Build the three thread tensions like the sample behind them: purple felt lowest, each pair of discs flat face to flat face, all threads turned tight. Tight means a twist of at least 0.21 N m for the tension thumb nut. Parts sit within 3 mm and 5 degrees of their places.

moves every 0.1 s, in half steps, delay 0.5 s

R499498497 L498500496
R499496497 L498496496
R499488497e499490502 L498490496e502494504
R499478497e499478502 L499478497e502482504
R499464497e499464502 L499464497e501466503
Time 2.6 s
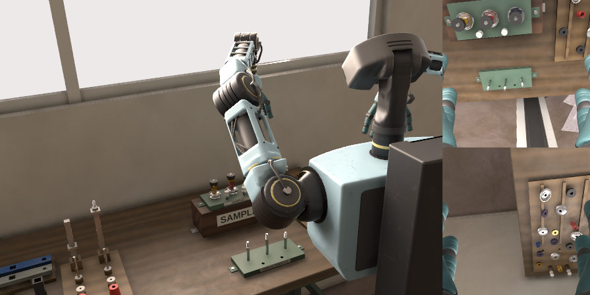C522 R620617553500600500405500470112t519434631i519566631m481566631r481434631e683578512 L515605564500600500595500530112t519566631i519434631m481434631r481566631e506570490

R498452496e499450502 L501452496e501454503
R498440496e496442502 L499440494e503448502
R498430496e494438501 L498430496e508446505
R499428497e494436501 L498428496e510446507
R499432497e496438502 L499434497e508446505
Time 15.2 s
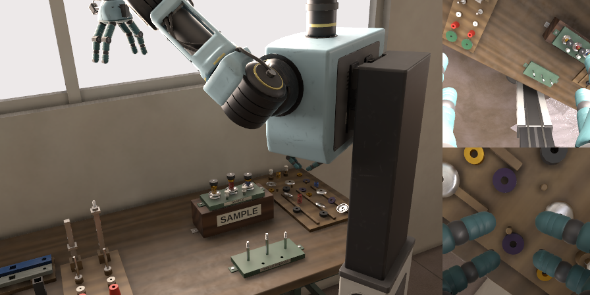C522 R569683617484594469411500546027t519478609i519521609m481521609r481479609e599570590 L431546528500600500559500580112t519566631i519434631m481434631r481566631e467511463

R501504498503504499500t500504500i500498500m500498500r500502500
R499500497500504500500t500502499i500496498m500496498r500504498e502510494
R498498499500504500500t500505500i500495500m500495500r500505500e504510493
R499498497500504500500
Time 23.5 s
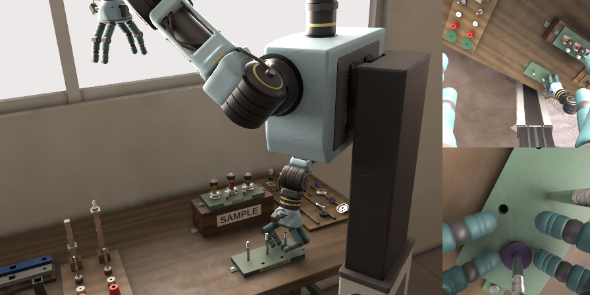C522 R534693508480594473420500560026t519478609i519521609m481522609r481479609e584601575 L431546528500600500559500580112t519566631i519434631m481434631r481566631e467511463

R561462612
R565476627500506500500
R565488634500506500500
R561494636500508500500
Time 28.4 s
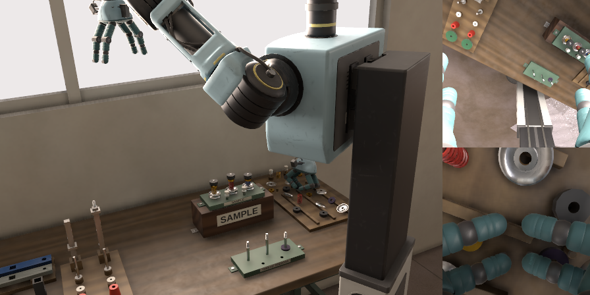C522 R563694600476594476429500571009t519486606i519511605m481512606r481488605e603576587 L431546528500600500559500580112t519566631i519434631m481434631r481566631e467511463

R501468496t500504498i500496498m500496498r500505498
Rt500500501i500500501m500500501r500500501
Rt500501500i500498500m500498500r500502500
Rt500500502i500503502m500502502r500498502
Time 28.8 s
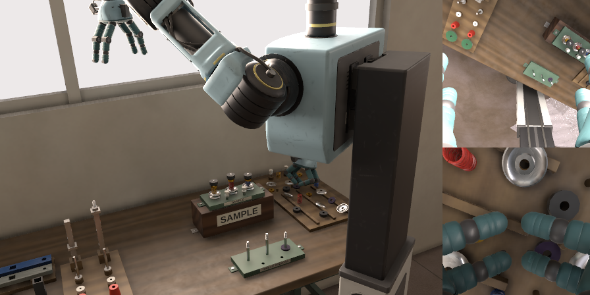C522 R562688600476594476429500570008t519486608i519511608m481512608r481488608e605572588 L431546528500600500559500580112t519566631i519434631m481434631r481566631e467511463

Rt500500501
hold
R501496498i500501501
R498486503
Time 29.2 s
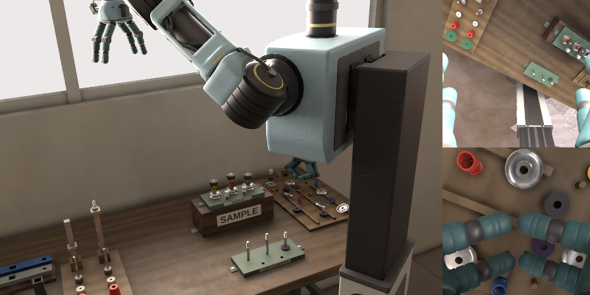C522 R563683600476594476429500570004t519489608i519509607m481510607r481491607e609568587 L431546528500600500559500580112t519566631i519434631m481434631r481566631e467511463

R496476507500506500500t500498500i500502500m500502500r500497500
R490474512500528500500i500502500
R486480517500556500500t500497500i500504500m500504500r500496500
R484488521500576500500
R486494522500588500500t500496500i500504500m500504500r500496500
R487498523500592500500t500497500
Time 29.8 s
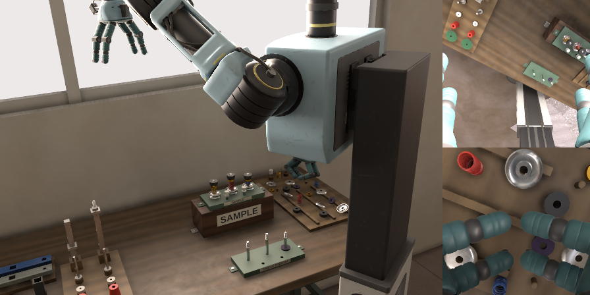C522 R563683600476594475429500570006t519489609i519511609m481511609r481490609e609567587 L431546528500600500559500580112t519566631i519434631m481434631r481566631e467511463

R490498522502594501500t500496500i500504500m500504500r500496500
R492498523502594501500
R492498523502596501500t500497500i500504500m500504500r500496500
R495498523499596502500
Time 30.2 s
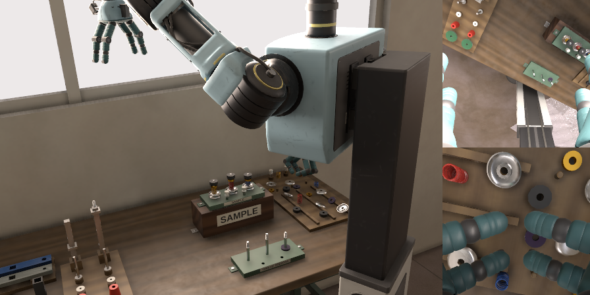C522 R561680603471594481446500584012t519486609i519514609m481514609r481486609e611565587 L431546528500600500559500580112t519566631i519434631m481434631r481566631e467511463

R493498522499594502500t500497500i500503500m500503500r500497500
R496500521501586503500
R497502519502574501500
R495510518503552502500
